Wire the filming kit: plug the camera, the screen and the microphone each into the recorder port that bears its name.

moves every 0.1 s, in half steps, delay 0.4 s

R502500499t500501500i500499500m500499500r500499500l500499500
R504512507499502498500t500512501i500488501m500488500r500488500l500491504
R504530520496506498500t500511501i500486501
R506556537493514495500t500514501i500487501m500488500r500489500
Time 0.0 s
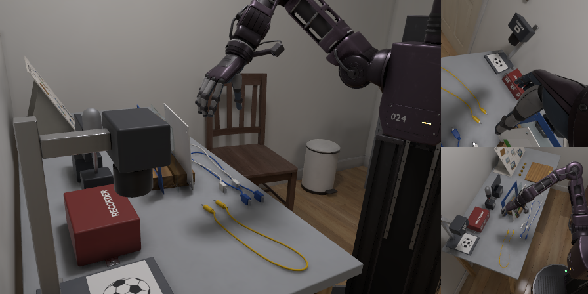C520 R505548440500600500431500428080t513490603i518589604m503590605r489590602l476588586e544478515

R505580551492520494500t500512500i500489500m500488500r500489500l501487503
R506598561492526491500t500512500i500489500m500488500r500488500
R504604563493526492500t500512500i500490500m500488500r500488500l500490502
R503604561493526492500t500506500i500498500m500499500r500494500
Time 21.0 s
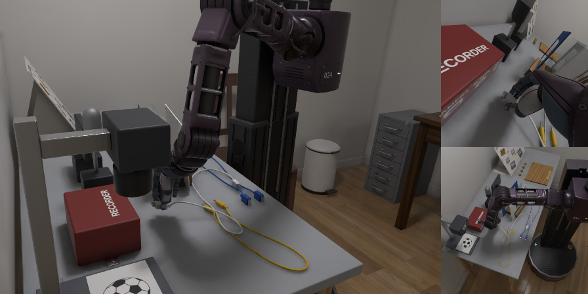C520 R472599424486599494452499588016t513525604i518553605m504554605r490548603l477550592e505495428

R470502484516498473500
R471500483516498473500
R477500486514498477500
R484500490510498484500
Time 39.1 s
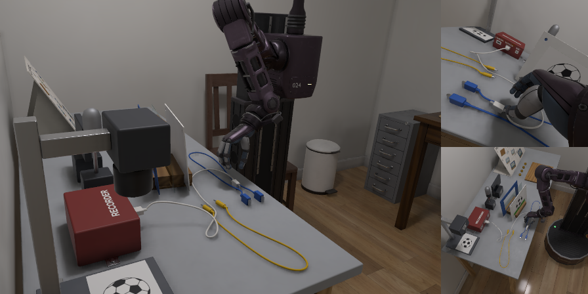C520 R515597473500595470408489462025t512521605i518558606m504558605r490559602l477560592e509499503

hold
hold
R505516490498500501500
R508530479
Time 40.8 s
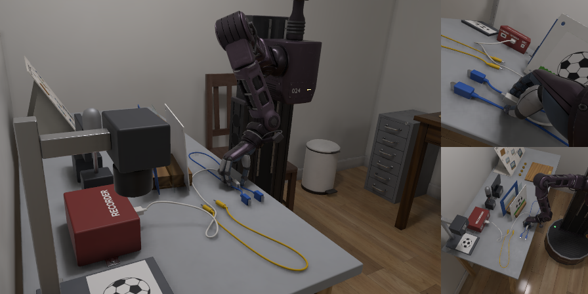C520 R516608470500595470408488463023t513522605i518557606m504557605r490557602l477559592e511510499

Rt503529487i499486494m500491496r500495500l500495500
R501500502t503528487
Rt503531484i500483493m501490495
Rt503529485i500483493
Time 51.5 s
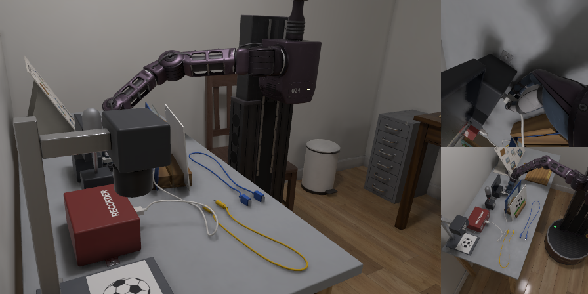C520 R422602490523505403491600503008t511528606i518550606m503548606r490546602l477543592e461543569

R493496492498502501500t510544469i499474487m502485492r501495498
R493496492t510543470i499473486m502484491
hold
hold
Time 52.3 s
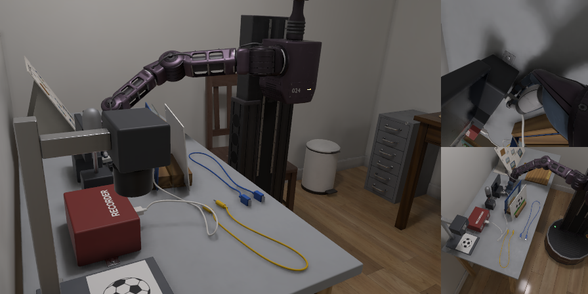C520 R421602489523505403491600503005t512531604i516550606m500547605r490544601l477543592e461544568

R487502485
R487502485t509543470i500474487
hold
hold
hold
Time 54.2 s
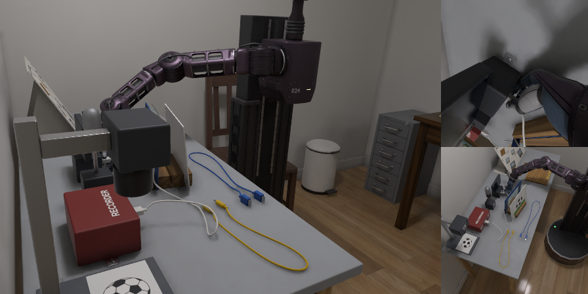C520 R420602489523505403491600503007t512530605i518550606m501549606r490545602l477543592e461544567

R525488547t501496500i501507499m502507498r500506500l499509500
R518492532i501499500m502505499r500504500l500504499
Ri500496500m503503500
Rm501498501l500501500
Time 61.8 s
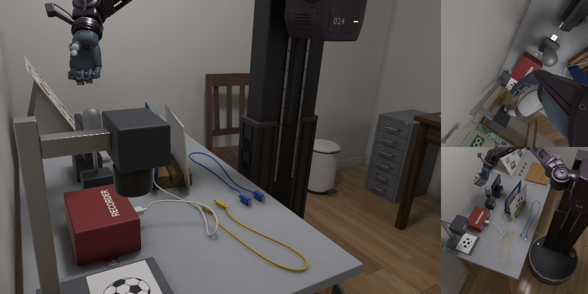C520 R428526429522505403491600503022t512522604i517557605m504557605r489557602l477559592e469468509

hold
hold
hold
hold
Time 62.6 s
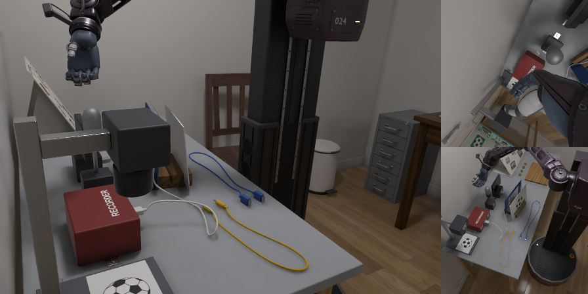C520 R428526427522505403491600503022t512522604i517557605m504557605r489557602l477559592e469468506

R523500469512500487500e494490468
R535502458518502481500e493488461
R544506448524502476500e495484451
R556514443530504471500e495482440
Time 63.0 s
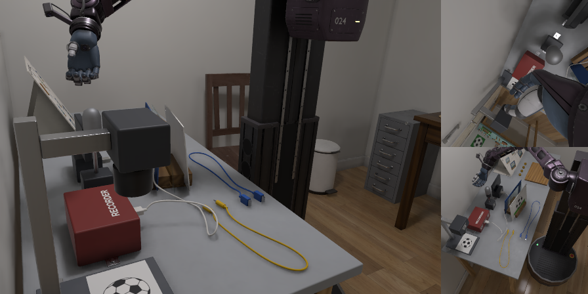C520 R429526427522505403492600503022t512522604i517557605m504557605r489557602l477559592e469468506

R568524441538508467500e495480425
R580538443545510466500e498482416
R590550448553514467500e502490411
R598562460559518470500e505498408
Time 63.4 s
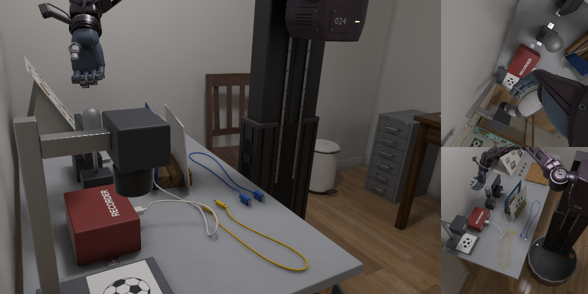C520 R434527420522513403503599514022t512522604i517557605m504557605r489557602l477559592e468465500

R604574473566522472500e510506406
R608584490570526476500e515512405
R612592506572530482500e517524408
R609594524573532489500e518536412
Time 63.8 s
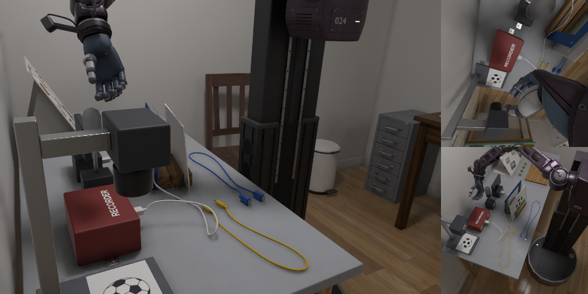C520 R448535409522535409526588540022t512522604i517557605m504557605r489557602l477559592e468461485

R604592539573532495500
R597588553571530499500
R589580562566530503500
R582572569562528507500
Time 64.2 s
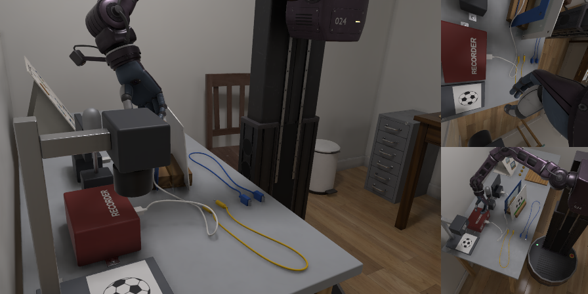C520 R468552407517569429547557567022t512522604i517557605m504557605r489557602l477559592e470463467

R571560568553526509500
R560548565545522511500
R550538557537518512500
R538528546530514510500
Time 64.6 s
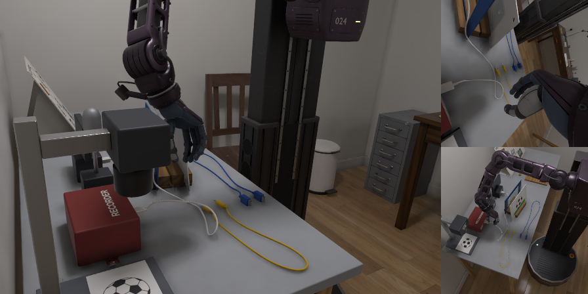C520 R486570417507594466563522575022t512522604i517557605m504557605r489557602l477559592e475471454

R528520534522510507500
R516510521
R508504509504502502500
hold
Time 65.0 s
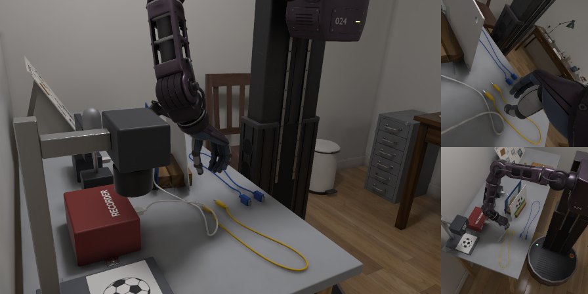C520 R498580430498600496573504568022t512522604i517557605m504557605r489557602l477559592e478479448

hold
R502500499r500499500l500499500
R502514499t501504500i500499500
R501532502t501512497i500494499m500497499
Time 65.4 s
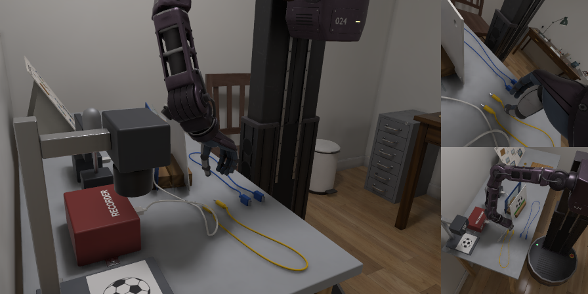C520 R501583435494600506576500565022t512522604i517557605m504557605r489557602l477559592e479483446

R503554503t501505499i500497500m500499500l500499500
R501568502t501513496i500493498m500496499
R501566502t499493502i500502501m500500501
R500552503t499493502
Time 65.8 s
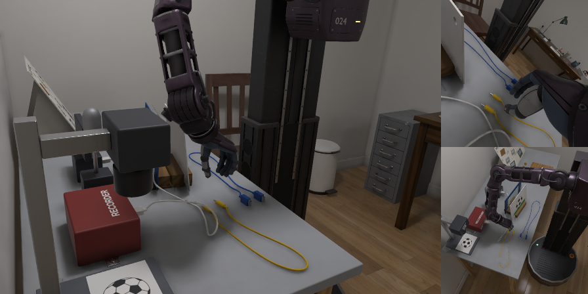C520 R501585435494600507576500565020t513524604i517556605m504557605r489556602l477558592e479483446

R501532502
R501518502
R503506500
hold
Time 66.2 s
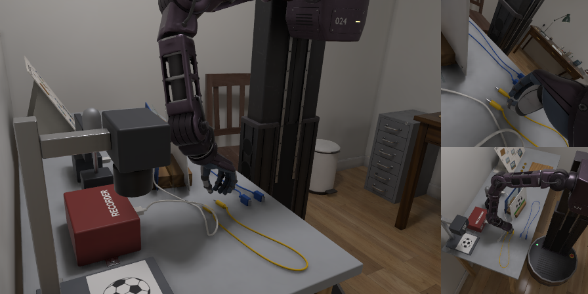C520 R501597435495600507576500565010t513531603i517552605m504554605r489556602l477557592e483493443

hold
R501500502500502500500
hold
hold
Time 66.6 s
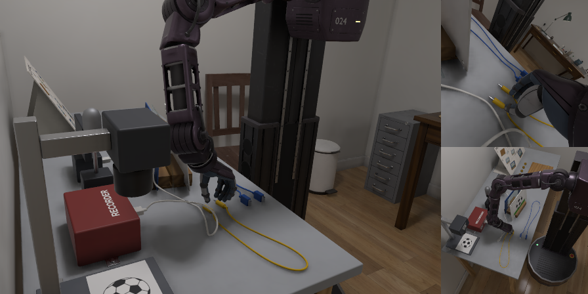C520 R501601436494600507576500565018t512524604i517555606m504555605r489556602l477557592e485497442

hold
hold
hold
R501498502
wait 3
R495514510500498500500
R488530516
R489536515500498500500
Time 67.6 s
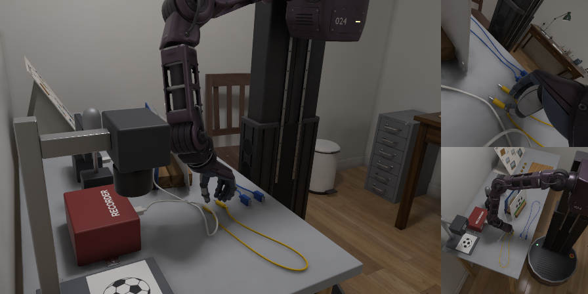C520 R501601436495600507577500564018t512524604i517555606m504555605r489556602l477557592e485497442

R495532507
R501524502
R503518500
hold
hold
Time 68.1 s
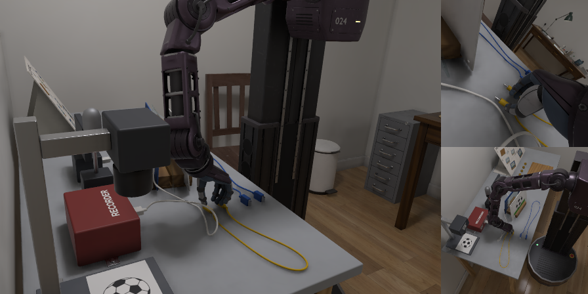C520 R499605438495600507576500565018t512524604i517555606m504555605r489556602l477557592e486501443

R501502502
hold
hold
hold
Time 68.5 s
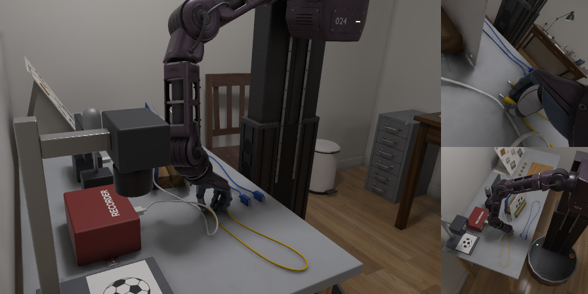C520 R499609438495600507576500565018t513524604i517555606m504555605r489556602l477557592e488504443

R502504499t500505500i500494500m500495500r500496500l500495500
R500506497501498502500
Rt500505500i500494500m500495500r500496500l500495500
Rt500506500i500493500m500495500r500496500l500494500
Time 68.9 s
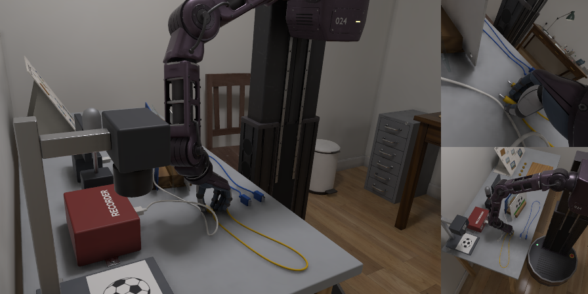C520 R499609438494600506576500565018t513524604i517555606m504555605r489556602l477557592e488504443

Ri500493500m500495500r500496500l500494500
Rt499501499i500498499m500495500r500496500l500494500
Rt500508498i500493498m500498499r500490500l500492500
Rt501517495i499489496m500496498r500490500
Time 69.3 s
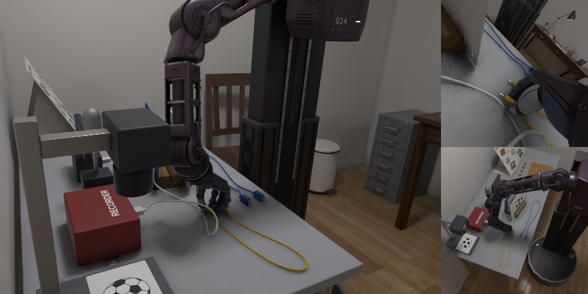C520 R498609438494600507575501566011t513526605i517549606m504550605r489552602l477552592e488505442

Rt502524492i499487495m500495498
Rt502525491i499487495m500495498r501497498
Ri499487495m500495498r501496498l500499499
R497496500500496500500t502526491l500499500
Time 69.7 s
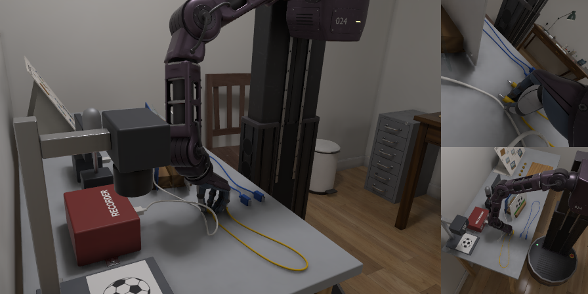C520 R498609438494600507575500566008t513526605i518545606m504547605r489545602l477544592e488505442

R490478498500488500500r501497499l500499500
R480462496500472500500
R473454494501452502500t502526490i499486494m500495498
R469458495501438502500
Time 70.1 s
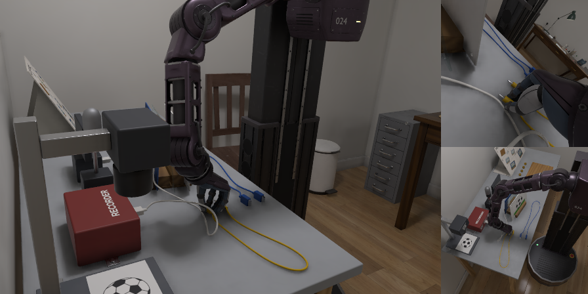C520 R499609438494600507575500566006t513526605i518544606m503545605r489542602l477541592e488505442

R466468492501432502500
R464476492500432503500
R464482492500432503500
R465484493500434503500
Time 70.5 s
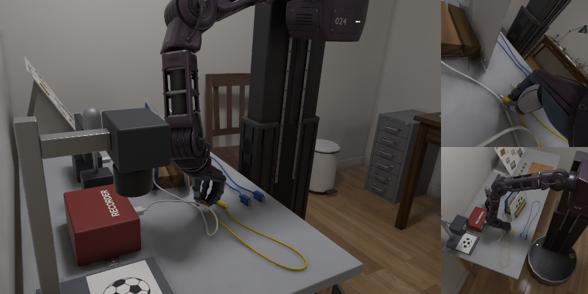C520 R494602437492600505558501581006t513526606i516544606m503545605r490541602l477540592e487500442

R464484492500432500500
R464484492500432500500
R462486490501432502500
R462490490500440503500
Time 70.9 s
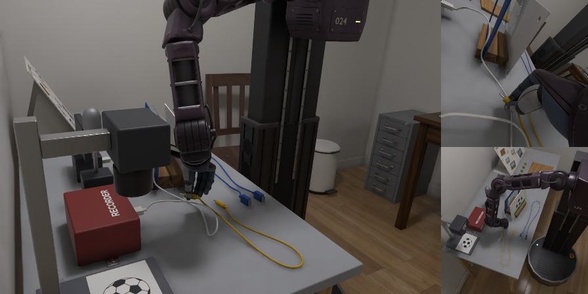C520 R487598435489599501517501599005t513526606i514544606m503544605r490540602l477540592e486496441

R468494491501452502500
R475500493500468500500
R482504495500482500500
R489506496498492501500
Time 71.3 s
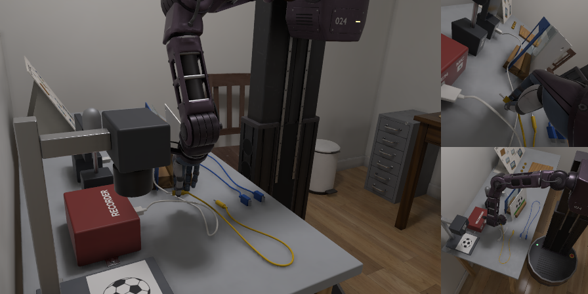C520 R479595433490599497472500596005t513526606i514544606m503544605r490540602l477540592e485493441

R496502498
hold
hold
hold
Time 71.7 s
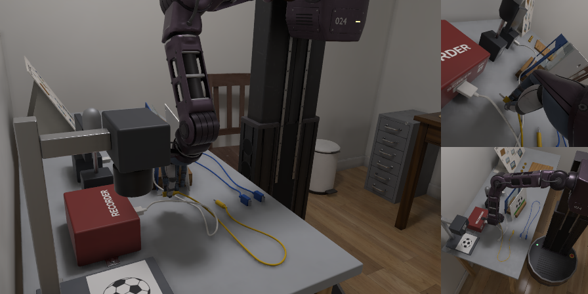C520 R474595431491599495453500589005t513526606i514544606m503544605r490540602l477540592e484492441

hold
R483506505498496501500
R461512507498492501500
R437520513498486501500
R427522514500482500500
R434516513501482502500
R453508507501488502500
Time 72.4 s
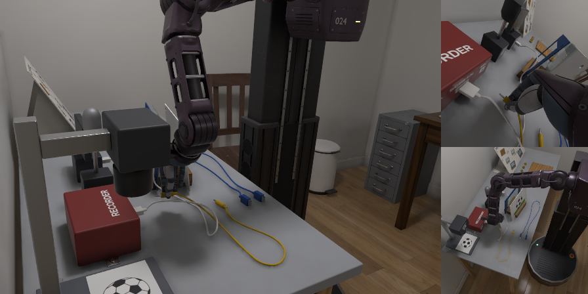C520 R473596431490599494453501588005t513526606i514544606m503544605r490540602l477540592e484493441

R473502500
R485500495
R493498495
R495498497
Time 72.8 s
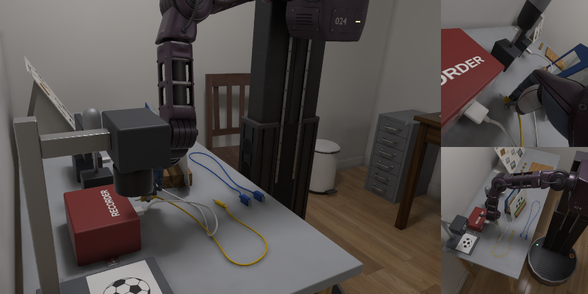C520 R460600433490599493444500583005t513526606i514544606m503544605r490540602l477540592e484495443

R496498498
R496498498
R495498497
R493500495
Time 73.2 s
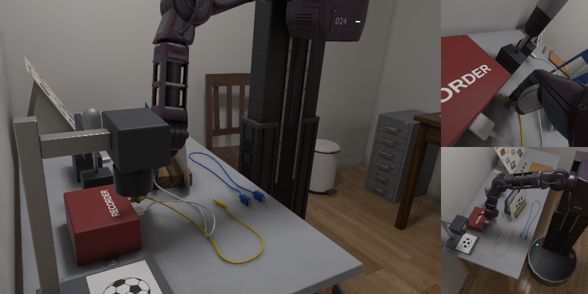C520 R456600433490599493442500581005t513526606i514544606m503544605r490540602l477540592e484496443

R491500492
R492500494
R493498495
hold
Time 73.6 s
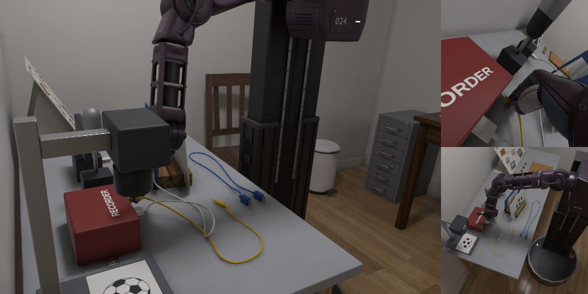C520 R455600432490599493442500581005t513526606i514544606m503544605r490540602l477540592e484497443

hold
hold
hold
R493498495t505527490m501495498
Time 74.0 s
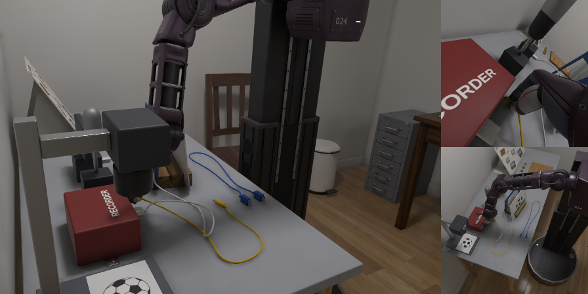C520 R454600432490599493442500581005t511526606i514544606m503544605r490539601l477540592e485498443

R491498492
R491498492
hold
hold
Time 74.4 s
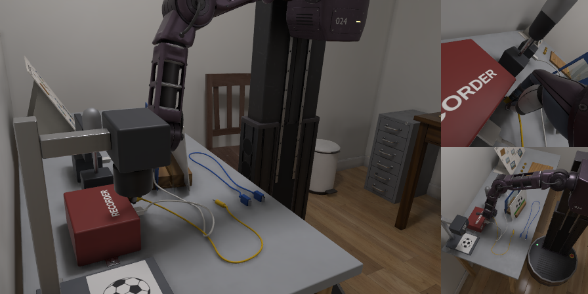C520 R453600432490599493442500581005t511526606i514544606m503544605r490539601l477540592e485498443

hold
R497500497t503514497i502492498m500498499
R503500500t501500500i500501500m500499500
R518502505500508500500t500498500i499502501m500502500r500502500l500502500
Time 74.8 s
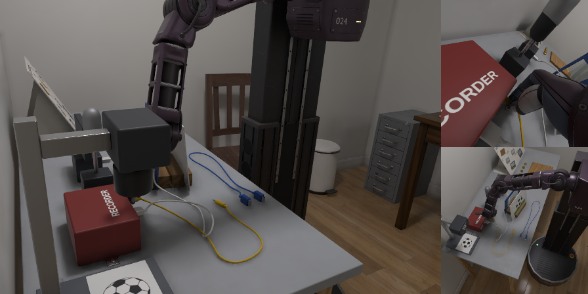C520 R453600431491599493442500581005t511526606i514544606m503544605r490539601l477540592e485498443

R533504511502516499500t500497499i499505501m500505500r500505500l500504500
R543504516502518499500t500493499i498515501m500511500r500512500l500512500
R539502514502516499500t500495499i501514499m500510500r500510500l500515500
R525500510t501500499i501509499m500506500r500509501l500513500
Ri503501498r499507501
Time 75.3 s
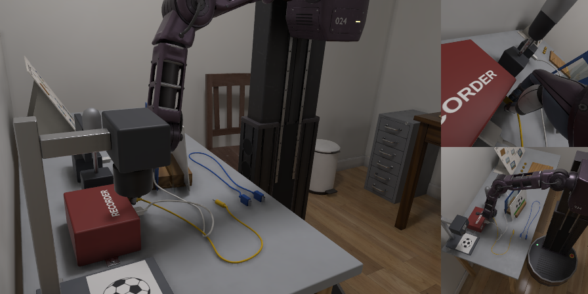C520 R454600432490599494444500583009t512524606i514546606m503545605r490540601l477541592e485498443

Rt501504499i502497499
Ri503497500
hold
Rt500505500i501496500m500495500r500495500l500495500
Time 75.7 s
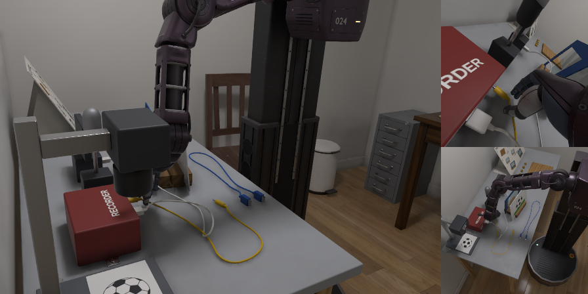C520 R460601434491599495452500588024t512520605i514559606m503555605r490551602l477556592e485498442

Rt500504500i500494500
Ri500494500m500495500r500495500l500495500
Rt500504500i500495500m500495500r500495500l500494500
Ri500494500m500495500r500495500l500495500
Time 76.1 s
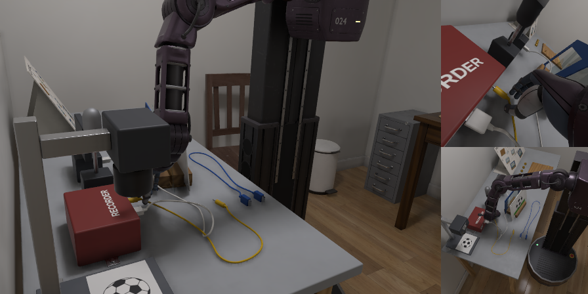C520 R460601434491599495452500588020t513523604i518555606m503555605r489555602l477557592e485498442

Rt500504500i500494500m500495500r500495500l500494500
Rt500504500i500494500m500494500r500494500l500494500
Rt500505500i500499499m500495500r500494500l500494500
Rt500506500i500500499m500494500r500494500l500494500
